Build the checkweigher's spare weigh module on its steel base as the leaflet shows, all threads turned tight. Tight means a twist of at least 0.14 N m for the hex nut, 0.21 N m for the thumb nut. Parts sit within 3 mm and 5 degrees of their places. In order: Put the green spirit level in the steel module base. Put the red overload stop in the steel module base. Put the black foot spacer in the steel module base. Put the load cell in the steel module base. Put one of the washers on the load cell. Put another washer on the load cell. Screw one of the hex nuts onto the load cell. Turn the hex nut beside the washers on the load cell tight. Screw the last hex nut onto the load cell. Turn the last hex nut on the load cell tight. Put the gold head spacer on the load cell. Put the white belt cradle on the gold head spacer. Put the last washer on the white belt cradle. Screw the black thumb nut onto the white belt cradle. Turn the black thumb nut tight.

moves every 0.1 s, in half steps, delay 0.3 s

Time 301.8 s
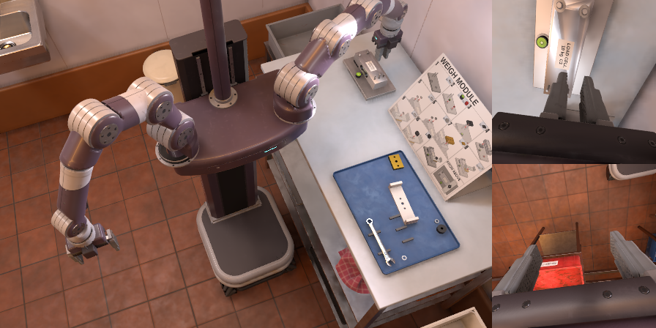C561 R384820359500600501593499537094e411708391 L618845561500600500594500535021e579750518

L511450437500502500500
L514474411
L519502395
L520518387498504501500
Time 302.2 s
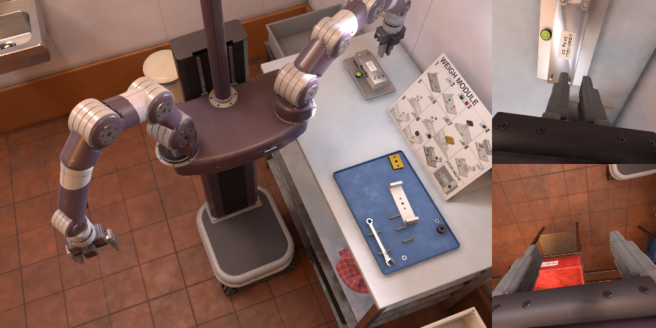C561 R384820358500600501593499537094e411708391 L620836555500600500594500535018e579740514

L521520385
L521518385
L520518387500502500500
L518520388500504500500
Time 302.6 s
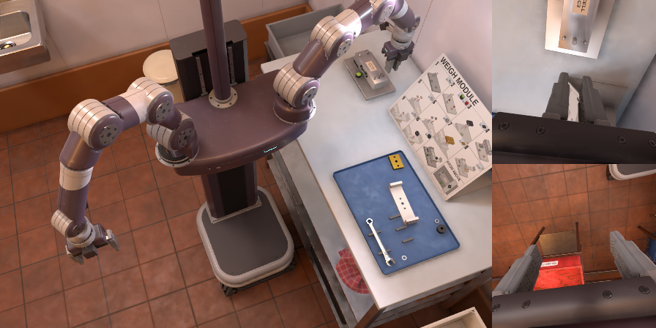C561 R384820358500600501593499537094e411708391 L624838533500600500594500533018e583733503

L520520387498504501500
L520520387
L520520387498502501500
L520522387
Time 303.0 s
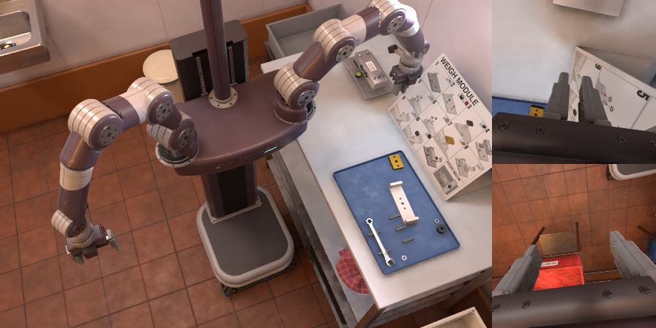C561 R384820358500600501593499537094e411708391 L628842509500600501595500531018e589732490

L521522389500504500500
L521520389
L521520389
L521520389497502499500
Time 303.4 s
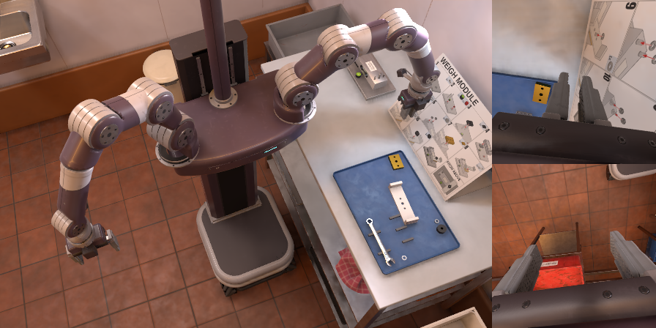C561 R384820358500600501593499537094e411708391 L633847486499600501596500529018e594733477

L521520389497504499500
L521520389
L521520389499504498500
L521520389
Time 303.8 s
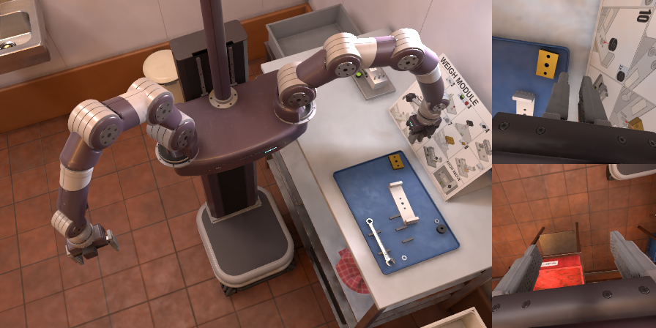C561 R384820358500600501593499537094e411708391 L637851462500600501596500528018e597738462

L523520388
L523522388498502501500
L521522389498504501500
L521522389
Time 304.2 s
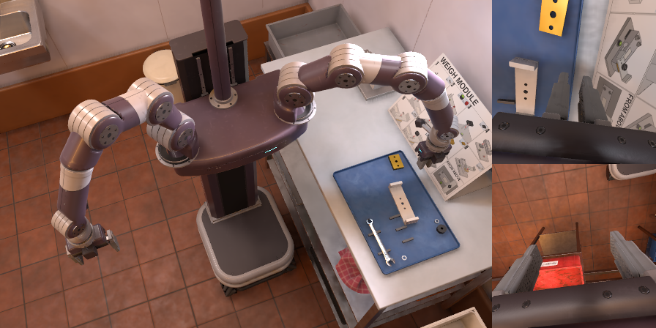C561 R384820358500600501593499537094e411708391 L642856439500600501597500526018e599745447

L522520391499504498500
L522522395
L519524403
L513528431497502499500
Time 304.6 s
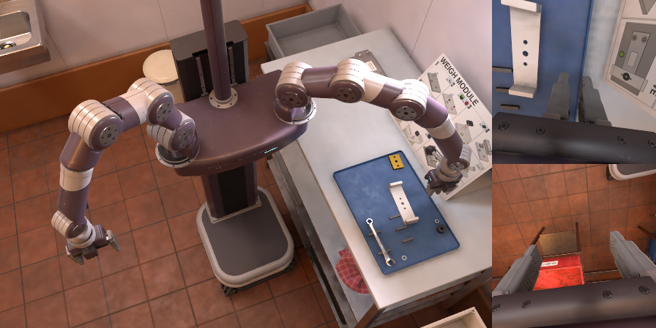C561 R384820358500600501593499537094e411708391 L646860416499600501597501524018e599756434

L508530462
L505520487
hold
hold
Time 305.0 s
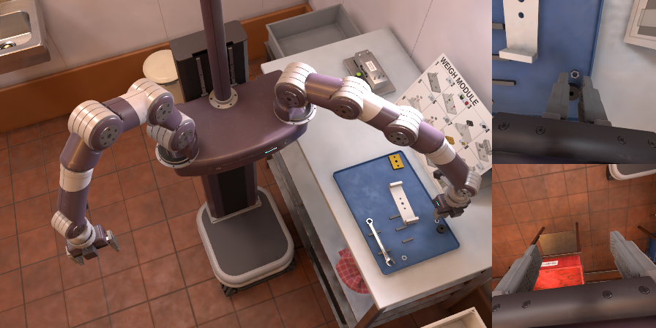C561 R384820358500600501593499537094e411708391 L649866401499600501597501522018e597771427

L498498501499500498500
hold
hold
hold
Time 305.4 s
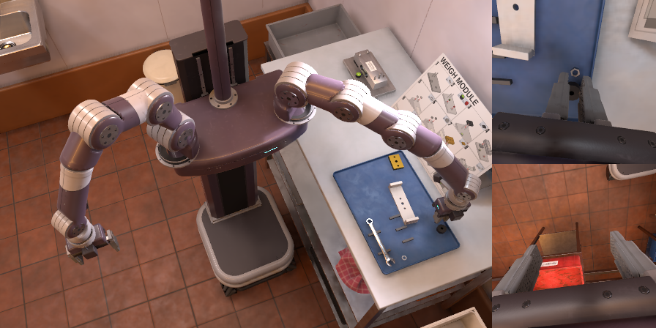C561 R384820358500600501593499537094e411708391 L649867400500600500597500522018e597772426

hold
L499498503
L500498504
hold
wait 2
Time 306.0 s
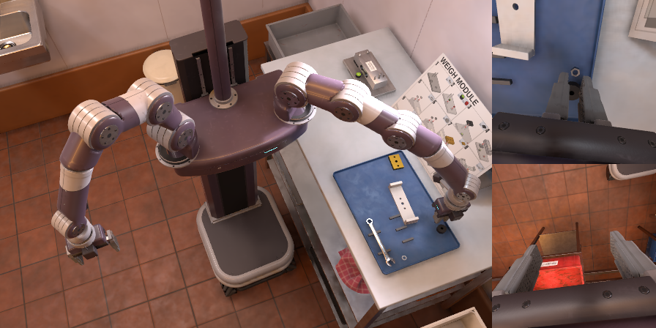C561 R384820358500600501593499537094e411708391 L649867400500600500598500522018e597772426

L496500502500494500500
L497502504500486500500
L498504505500478500500
L496504506500470500500
L496504506500466500500
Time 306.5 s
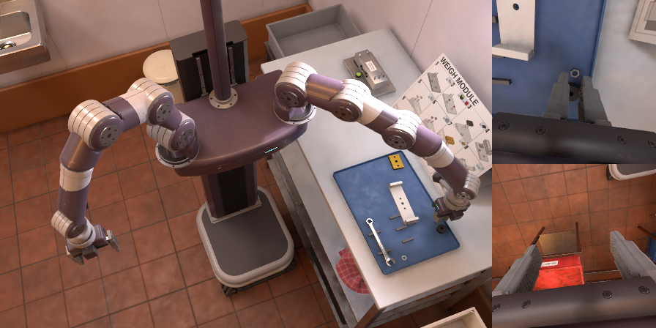C561 R384820358500600501593499537094e411708391 L649867400500600500596500527018e597772427

L496506506500468500500
L498508505500476500500
L498510505500484500500
L499516503499490498500
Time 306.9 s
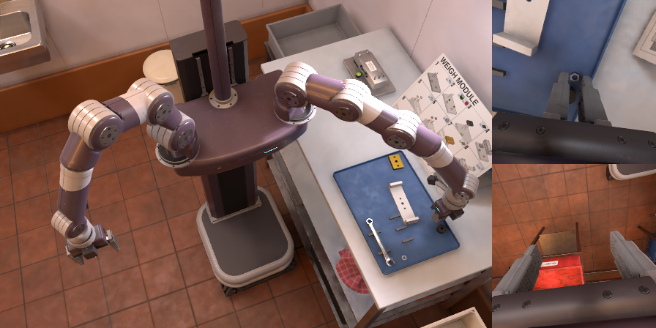C561 R384820358500600501593499537094e411708391 L649869402500600500588500548018e597773427

L498520501
L498522501500500500500
L498518501
L499510503
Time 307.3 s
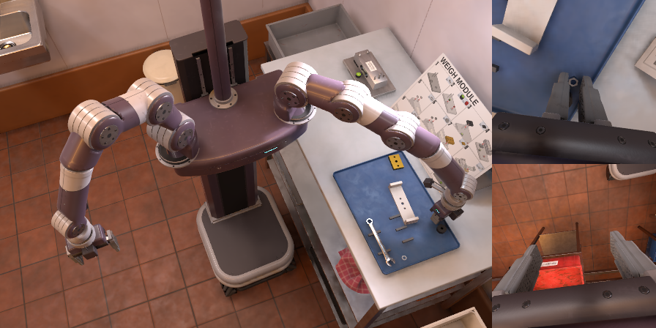C561 R384820358500600501593499537094e411708391 L649872402500600500584500555018e597776427

hold
hold
L498498501
L498498501500500500482
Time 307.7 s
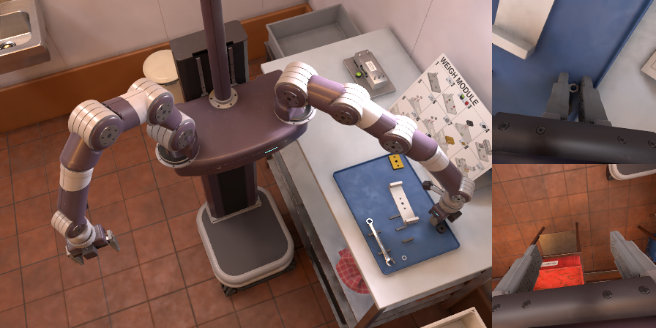C561 R384820358500600501593499537094e411708391 L649875402500600500584500554018e597780428

hold
hold
hold
hold
hold
